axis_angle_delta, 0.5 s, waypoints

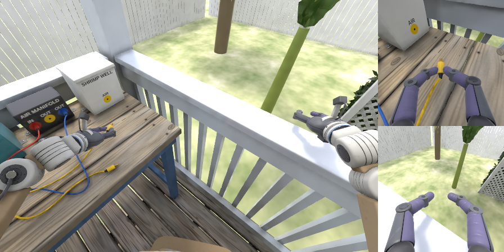R 566 -309 986, 91 0 -43, 0 -100 1, 27, tips 0 -22 146, 0 22 147. L 456 395 888, 82 4 -57, 4 -100 0, 7, tips 0 12 145, 0 -12 146. Base. Head 10 48. Camera 97 14 1379, 66 11 -75, 17 -99 0

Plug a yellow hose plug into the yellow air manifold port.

right position: 0.1 0.0 0.0; gripper: 2.7; thumb: 0.0 0.0 0.0; index: 0.0 0.1 -0.1
left position: 2.4 9.6 1.0; rotation: 0.00 -0.02 1.00 22.6; gripper: 0.0; thumb: 0.0 -3.1 -2.0; index: 0.0 4.5 -3.4
base: 0.0 0.0 0.0
